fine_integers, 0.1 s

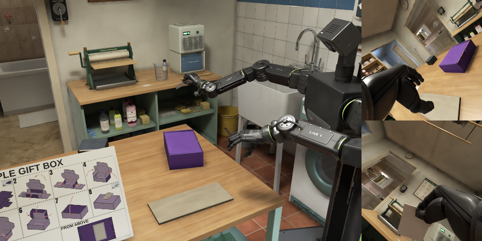R 604 -670 210, 57 -71 -41, 25 -32 91, 0, tips 12 34 104, 17 42 105, 3 45 105, -10 42 101, -24 40 91. L 504 153 193, 38 -19 -91, -81 41 -42, 48, tips 13 -9 104, 17 -70 105, 3 -70 105, -11 -71 102, -23 -72 92. Base. Camera 809 1129 765, -9 -91 -41, -99 11 -3
60369,-67032,20994,19044,6664,4346,0,1213,3425,10378,1671,4224,10547,304,4459,10506,-1048,4152,10136,-2353,3961,9122,50418,15341,19277,-15024,24396,-5359,4812,1277,-918,10429,1734,-6974,10507,341,-7007,10543,-1076,-7071,10250,-2313,-7165,9189,0,0,0

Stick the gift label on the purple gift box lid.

60356,-67081,20972,19026,6656,4348,32,1370,4408,10031,1644,3464,10270,367,4254,10417,-979,4185,10127,-2352,4032,9124,50412,15300,19288,-15026,24397,-5367,4778,1204,-879,10427,1738,-6968,10510,347,-6964,10470,-1079,-7028,10250,-2314,-7221,9161,2249,-5513,93
